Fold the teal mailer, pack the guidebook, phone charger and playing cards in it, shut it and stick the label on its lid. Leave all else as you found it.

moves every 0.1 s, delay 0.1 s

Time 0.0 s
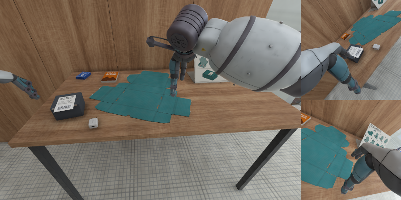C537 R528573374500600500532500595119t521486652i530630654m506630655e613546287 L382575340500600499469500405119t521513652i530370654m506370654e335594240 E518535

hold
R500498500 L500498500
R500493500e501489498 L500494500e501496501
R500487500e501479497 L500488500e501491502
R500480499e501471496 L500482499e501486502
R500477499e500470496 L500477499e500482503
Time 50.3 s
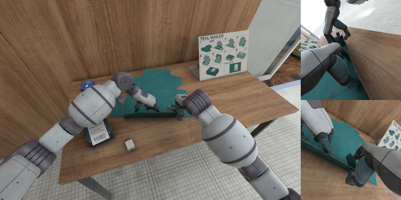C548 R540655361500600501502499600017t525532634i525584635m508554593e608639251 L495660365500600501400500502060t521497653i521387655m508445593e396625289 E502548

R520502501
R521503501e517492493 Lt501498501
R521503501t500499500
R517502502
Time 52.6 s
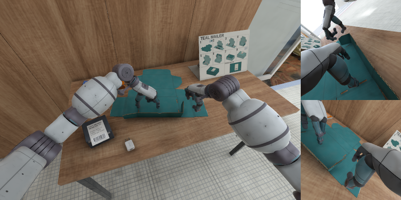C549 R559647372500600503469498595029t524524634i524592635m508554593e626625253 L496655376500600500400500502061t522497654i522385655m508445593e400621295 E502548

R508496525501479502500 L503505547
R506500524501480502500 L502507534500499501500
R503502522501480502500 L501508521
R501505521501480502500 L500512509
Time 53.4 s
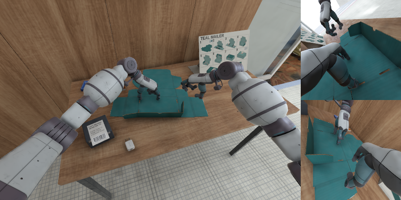C549 R562647391495600504423493563029t524524634i524592635m508554593e625615270 L498660394501600500400501501061t521497653i522387655m508445593e413616305 E502548

R500509523501480501500 L505521499
R500510523500480501500 L505521500
R500510524500480501500 Lt501497501
R500509525500481501500 Lt501495501i500496499
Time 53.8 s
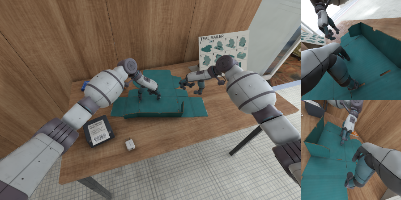C548 R562649399492600503408491539029t524524634i524592635m508554593e618612283 L499661395502600501400502501063t521501652i521391655m508445593e415616306 E502548

R501509525501481501500 Lt501494501i500494499
R500511525501480500500 Lt501492501
R500515524501481500500 Lt501491501i500493500
R498522519500485500500 L502521500i500492500
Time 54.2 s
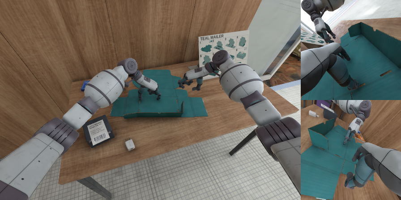C548 R562653408489599502401489512029t524524634i524592635m508554593e607605297 L499660395502600501400502501063t521502653i521391654m508445593e414616306 E502548

R498530512500491500500 Lt502490501i500491500
R498528507500496499500 Lt501490501
R500521505500499499500 Lt502489501i500491499
R501515504 Li499491499
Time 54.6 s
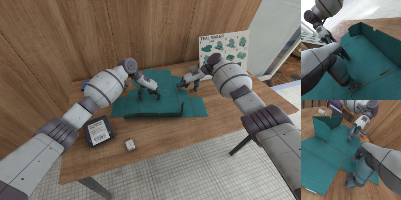C548 R561662411488599501401488500029t524524634i524592635m508554593e596600307 L499660395502600501400502501062t521500653i522389655m508445593e415616306 E502548

R500514503 Lt501489501i499490499
R499511503 L503521499499500502500t501488501
R497508503 Lt502488501
R494508502 Li500493499
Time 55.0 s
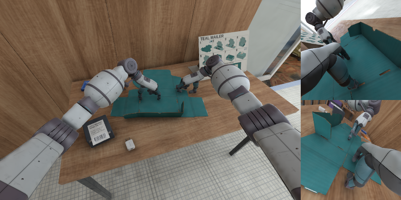C548 R560665412489599501401489500029t524524633i524592635m508554593e594600308 L499661395501600501400501501064t520499653i521383654m508445593e414616306 E502548

R492508502 Lt503488501
R491508503 Li501496500
R492507503t500499501 Li500497500
R494507502 L503521501i501498500
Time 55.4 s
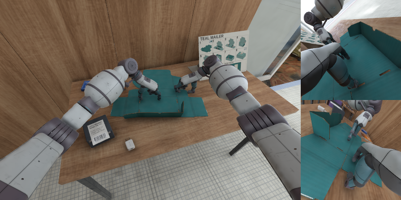C548 R558665412490599501401490500029t524524633i524592635m508554593e593601308 L499661395501600501400501501063t520498653i521383654m508445593e414616306 E502548

Li501499500e502502499
Li501500500
R497508503 Lt503487502
Li500501500
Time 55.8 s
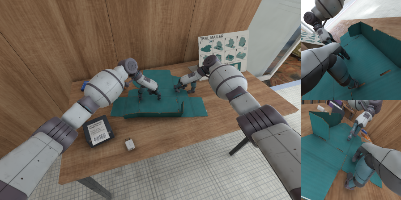C548 R557665412490599501401490500031t524522634i524592635m508554593e593601308 L499661395501600501400501501063t521498653i522384655m508445593e414616307 E502548

Rt500502500
R497507502t500502500 Li500501500
R498504502 Lt503486501i500502500
R498503502t500502500 Lt503486500
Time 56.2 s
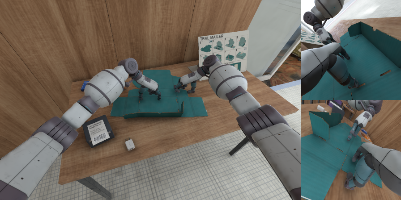C548 R557665412490599501401490501030t524522634i524592635m508554593e593601308 L499661395501600501400501501063t521499654i521384654m508445593e414616307 E502548

R498502503 Li500503500
R498501503t501503499 Lt503485500
R497500503 Li500504501
R496498503 Li500505501
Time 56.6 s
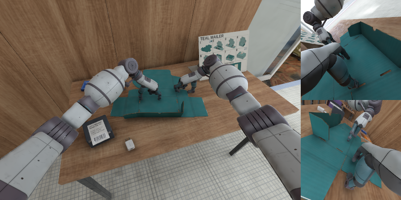C548 R557664412489599501401489500030t524522635i524592635m508554593e593601307 L499660395501600501400501501064t521499653i522384654m508445593e414615307 E502548

R494495502499500500500 Li500506501
R492493502t500503497 Lt502485501
R491492502500500499500t500504497 Li499506501
R490490502
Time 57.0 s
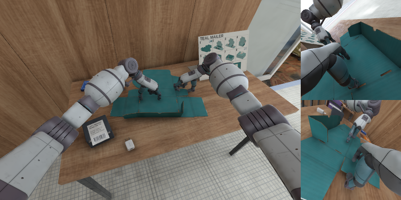C548 R556661412490599501401490501031t524522635i524592635m508554593e593601307 L499660395501600500400501501063t522499653i522385654m508445593e414615307 E502548

R489489502499500499500t500505497 Lt502484501i500507502
R487488502499499502500 Li500507501
R485488502499499506500t501505497 Lt502483501i500507501
R484489502499500510500
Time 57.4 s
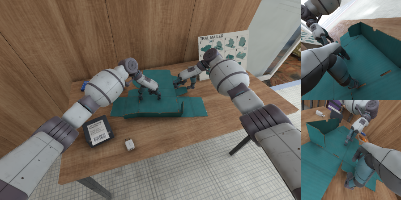C548 R554654412490599501401490500030t524523633i524592635m508554593e594600307 L499661395501600500400501501063t522499653i521385655m508445593e414615307 E502548

R483491502499500511500 Lt502482501
R482494502499500512500 Li501508501
R482495502499500512500t501500501
R483498502499500512500t501499502 Li501509501
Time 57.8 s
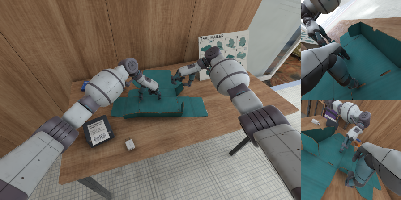C548 R548648412476597501403476500025t524528630i524592635m508554593e594601307 L500660395501600501400500501062t521498653i521385654m508445593e414615307 E502548

R483500502499500511500t501497503e494505499
R482502502t501497504 Li501510501
R481506502499500499500t501496504 Li501511501
R481512503500500494500t501495504 Lt502482500
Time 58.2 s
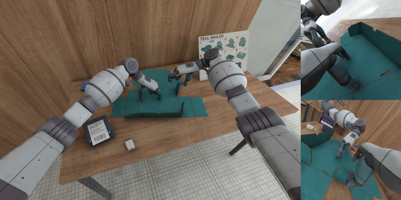C548 R541645412465594501406465500025t524528631i524592635m508554593e591603307 L500661395500600501400500501062t522498653i521385654m508445593e414615307 E502548

R481517503500500494500t501493504
R482520503499500496500t501491505 Li501512501
R480516504499500496500t500496502
R480513505 Lt502481501i501513501
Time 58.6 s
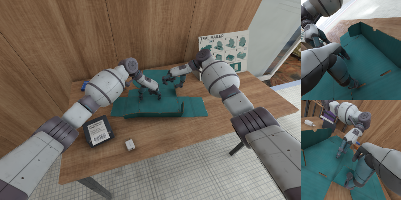C548 R534650412473596501404473500032t525521636i524592635m508554593e588604307 L500660395501600500400501501063t522498653i522385654m508445593e414615307 E502548

R479514504500500498500 Li500513501
R481517504t500501499 Lt501480501
R480521503t500502499
R485521503t500502498 Li501514501
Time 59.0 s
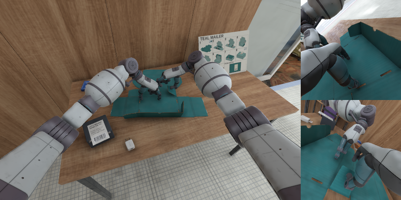C548 R526654413476597501403476500032t525520636i524592635m508554593e583605309 L500661395501600500400501501063t522499653i521385654m508445593e414615307 E502548

Rt499502498 Lt501479501
R503501503t499502499
R512491502 Li501515501
R518486502 Lt501479500
